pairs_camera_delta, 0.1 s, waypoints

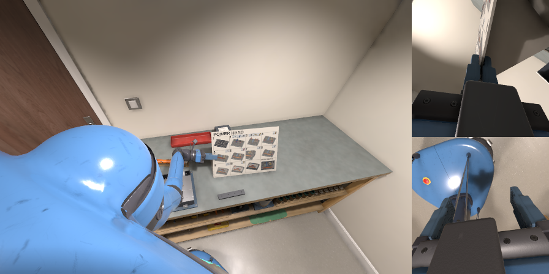R 240 767 571, 0 70 71, 71 50 -50, 94. L 57 121 916, 99 7 14, -11 -26 96, 7. Base. Head 40 45. Camera 1683, 0 -71 -71

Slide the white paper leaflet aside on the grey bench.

R: position x=+0 y=+0 z=+0 rotation rx=+0.0 ry=-0.4 rz=-0.3 | L: position x=+32 y=-6 z=+6 rotation rx=-0.2 ry=+0.1 rz=-0.1 grip=-7 | base forward=+0 left=+0 turn_left=-0.1 | head pan=-1.1 tilt=+0.2
